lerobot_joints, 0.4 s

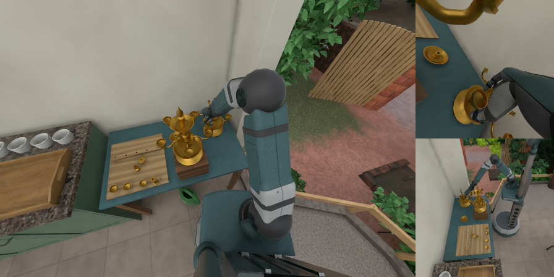R joints -20 34 110 -2 -15, 596 202 227, 9 -14 -99, 85 53 0, 37, tips 15 11 125, 15 82 126, 6 43 71. Torso joints 715. Base. Head 3 56. Camera 11 177 895, 56 3 -83, 5 -100 0
{"j1.pos": -20.0, "j2.pos": 33.7, "j3.pos": 110.4, "j4.pos": -2.0, "j5.pos": -15.3, "grip.pos": 38, "thumb_x.pos": 15.1, "thumb_y.pos": 10.9, "thumb_z.pos": 124.6, "index_x.pos": 15.4, "index_y.pos": 82.2, "index_z.pos": 125.7, "middle_x.pos": 6.3, "middle_y.pos": 42.8, "middle_z.pos": 71.0, "t1.pos": 715.3, "forward.pos": 0.0, "left.pos": 0.0, "turn_left.pos": 0.0, "pan.pos": 3.0, "tilt.pos": 56.1}

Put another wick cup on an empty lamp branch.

{"j1.pos": -20.1, "j2.pos": 32.5, "j3.pos": 110.6, "j4.pos": -1.0, "j5.pos": -15.2, "grip.pos": 38, "thumb_x.pos": 15.1, "thumb_y.pos": 11.9, "thumb_z.pos": 124.6, "index_x.pos": 15.1, "index_y.pos": 82.5, "index_z.pos": 125.7, "middle_x.pos": 6.3, "middle_y.pos": 43.5, "middle_z.pos": 73.8, "t1.pos": 715.4, "forward.pos": 0.0, "left.pos": 0.0, "turn_left.pos": 0.0, "pan.pos": 3.0, "tilt.pos": 56.1}
